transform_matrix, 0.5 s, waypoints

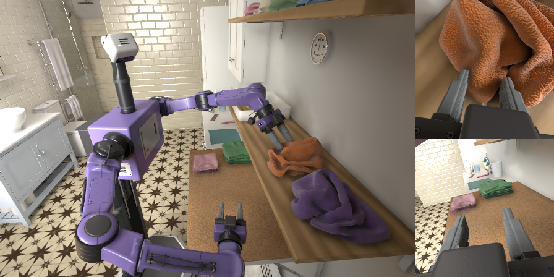R 502 -280 1088, 0 100 -3, 100 0 0, 49. L 695 -77 1240, 54 -34 -77, -72 -66 -22, 46. Base. Camera 507 -817 1647, -12 87 -47, 99 12 -3
right matrix: -0.001 1.000 -0.004 0.502 0.033 0.004 0.999 -0.280 0.999 0.001 -0.033 1.088; gripper: 0.049
left matrix: 0.436 -0.717 0.543 0.695 -0.669 -0.662 -0.337 -0.077 0.601 -0.217 -0.769 1.240; gripper: 0.046
base: 0.000 0.000 0.000

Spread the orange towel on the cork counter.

right matrix: -0.001 1.000 -0.004 0.501 0.033 0.004 0.999 -0.280 0.999 0.001 -0.033 1.089
left matrix: 0.434 -0.716 0.547 0.696 -0.668 -0.663 -0.338 -0.078 0.604 -0.219 -0.766 1.237; gripper: 0.038
